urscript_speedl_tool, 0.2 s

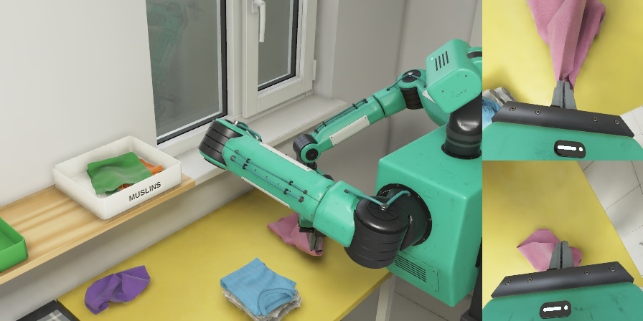R 197 1066 1595, 0 100 0, 96 0 28, 1. L 209 1063 1385, -7 98 16, 100 6 6, 2. Base. Camera 1907, 0 49 87, 100 0 0

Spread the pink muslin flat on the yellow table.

speedl(in_tool([0.008, 0.004, -0.063, 0.00, 0.00, 0.28]), a=5) # right
rq_move(248) # right
speedl(in_tool([0.017, -0.024, -0.047, -0.03, -0.11, 0.50]), a=5) # left
rq_move(255) # left
set_base([0.000, 0.000, 0.00])
